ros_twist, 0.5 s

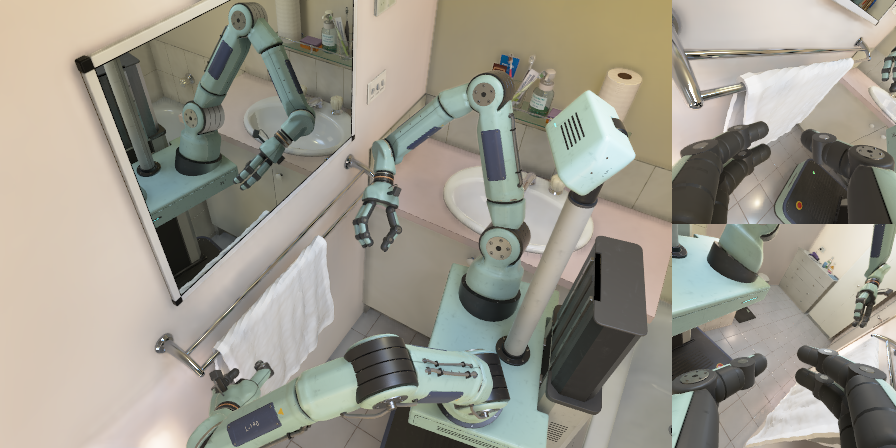R 404 -134 1088, -16 84 -51, 78 43 46, 35, tips 0 -32 176, 15 25 177, -15 25 177. L 564 356 1066, 26 -77 -59, -70 -57 43, 38, tips 0 32 177, 15 -28 178, -15 -28 178. Camera 152 825 2164, 25 -65 -71, -93 -35 -1

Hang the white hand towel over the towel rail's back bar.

right_twist: {linear: {x: -0.001, y: 0.006, z: -0.122}, angular: {x: 0.45, y: 0.30, z: -0.39}}
right_gripper: {position: 0.036}
right_thumb: {thumb_x: 0.000, thumb_y: -0.011, thumb_z: 0.007}
right_index: {index_x: 0.000, index_y: 0.019, index_z: 0.004}
right_middle: {middle_x: 0.000, middle_y: 0.019, middle_z: 0.004}
left_twist: {linear: {x: 0.021, y: 0.036, z: -0.130}, angular: {x: -0.39, y: -0.42, z: -0.22}}
left_gripper: {position: 0.034}
left_thumb: {thumb_x: 0.000, thumb_y: -0.001, thumb_z: -0.002}
left_index: {index_x: 0.000, index_y: 0.000, index_z: -0.002}
left_middle: {middle_x: 0.000, middle_y: 0.000, middle_z: -0.002}
